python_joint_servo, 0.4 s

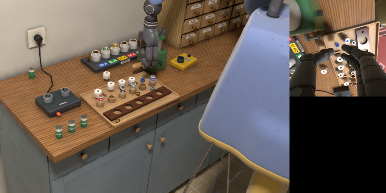R joints 123 27 -116 132 -63 15 45, 549 -65 970, 0 1 -100, -83 55 0, 20, tips 0 -22 176, 15 20 178, -15 20 178. Torso joints 628. Camera -201 1221 1817, 41 -71 -57, -83 -55 9
arm.servo_j([2.154, 0.468, -2.032, 2.303, -1.096, 0.261, 0.791])
arm.gripper.move(0.020)
arm.move_thumb(0.000, -0.022, 0.176)
arm.move_index(0.015, 0.020, 0.178)
arm.move_middle(-0.015, 0.020, 0.178)
torso.move(0.628)

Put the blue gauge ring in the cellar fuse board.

arm.servo_j([2.133, 0.472, -2.016, 2.296, -1.116, 0.255, 1.546])
arm.move_thumb(0.000, -0.022, 0.177)
arm.move_index(0.015, 0.021, 0.178)
arm.move_middle(-0.015, 0.021, 0.178)
